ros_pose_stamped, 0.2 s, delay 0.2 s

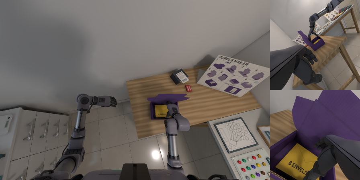R 335 -265 86, 5 0 -100, 100 0 5, 93, tips 15 -10 123, 25 98 126, 5 97 125, -15 99 121, -38 96 106. L 364 193 121, 1 -26 -96, -3 96 -26, 42, tips 15 -19 125, 23 -75 126, 5 -75 125, -13 -75 122, -34 -76 109. Base. Head 0 69. Camera 216 1 856, 36 0 -93, 0 -100 0
right_pose: {position: {x: 0.3353, y: -0.2651, z: 0.0859}, orientation: {x: 0.708, y: 0.706, z: 0.018, w: 0.017}}
right_gripper: {position: 0.0928}
right_thumb: {thumb_x: 0.0153, thumb_y: -0.0105, thumb_z: 0.1235}
right_index: {index_x: 0.0252, index_y: 0.0981, index_z: 0.1255}
right_middle: {middle_x: 0.0050, middle_y: 0.0965, middle_z: 0.1255}
right_ring: {ring_x: -0.0154, ring_y: 0.0985, ring_z: 0.1215}
right_little: {little_x: -0.0383, little_y: 0.0957, little_z: 0.1062}
left_pose: {position: {x: 0.3636, y: 0.1928, z: 0.1210}, orientation: {x: -0.013, y: 0.991, z: -0.132, w: 0.001}}
left_gripper: {position: 0.0419}
left_thumb: {thumb_x: 0.0154, thumb_y: -0.0185, thumb_z: 0.1247}
left_index: {index_x: 0.0230, index_y: -0.0754, index_z: 0.1255}
left_middle: {middle_x: 0.0050, middle_y: -0.0755, middle_z: 0.1253}
left_ring: {ring_x: -0.0133, ring_y: -0.0753, ring_z: 0.1217}
left_little: {little_x: -0.0342, little_y: -0.0761, little_z: 0.1094}
base: {forward: 0.0000, left: 0.0000, turn_left: 0.000}
head: {pan: 0.001, tilt: 1.200}

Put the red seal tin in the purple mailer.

right_pose: {position: {x: 0.3202, y: -0.3507, z: 0.1051}, orientation: {x: 0.717, y: 0.697, z: 0.016, w: 0.017}}
right_gripper: {position: 0.0776}
right_thumb: {thumb_x: 0.0154, thumb_y: -0.0005, thumb_z: 0.1246}
right_index: {index_x: 0.0250, index_y: 0.0922, index_z: 0.1256}
right_middle: {middle_x: 0.0050, middle_y: 0.0924, middle_z: 0.1255}
right_ring: {ring_x: -0.0153, ring_y: 0.0919, ring_z: 0.1215}
right_little: {little_x: -0.0377, little_y: 0.0930, little_z: 0.1080}
left_pose: {position: {x: 0.3630, y: 0.1916, z: 0.1205}, orientation: {x: -0.013, y: 0.991, z: -0.133, w: 0.001}}
left_gripper: {position: 0.0417}
left_thumb: {thumb_x: 0.0153, thumb_y: -0.0187, thumb_z: 0.1247}
left_index: {index_x: 0.0233, index_y: -0.0753, index_z: 0.1255}
left_middle: {middle_x: 0.0050, middle_y: -0.0761, middle_z: 0.1252}
left_ring: {ring_x: -0.0134, ring_y: -0.0756, ring_z: 0.1217}
left_little: {little_x: -0.0345, little_y: -0.0761, little_z: 0.1093}
base: {forward: 0.0000, left: -0.0001, turn_left: 0.000}
head: {pan: -0.001, tilt: 1.200}
